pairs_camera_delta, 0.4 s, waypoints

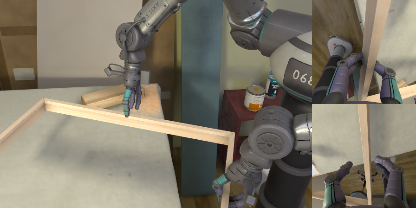R -60 12 736, -7 93 36, 25 -33 91, 40, tips 0 -26 96, 8 25 96, -8 25 96. L 129 173 558, -25 77 59, -93 -36 7, 3, tips 0 10 95, 8 -5 96, -8 -5 96. Camera 630, 0 -82 -57

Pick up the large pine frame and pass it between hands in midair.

R: position x=+14 y=-72 z=+13 grip=+30 thumb thumb_x=+0 thumb_y=-14 thumb_z=+0 index index_x=+0 index_y=+15 index_z=+0 middle middle_x=+0 middle_y=+15 middle_z=+0 | L: position x=+0 y=-1 z=-1 rotation rx=+0.2 ry=-0.6 rz=+0.8 grip=-3 thumb thumb_x=+0 thumb_y=-30 thumb_z=-25 index index_x=+0 index_y=+25 index_z=-18 middle middle_x=+0 middle_y=+26 middle_z=-19
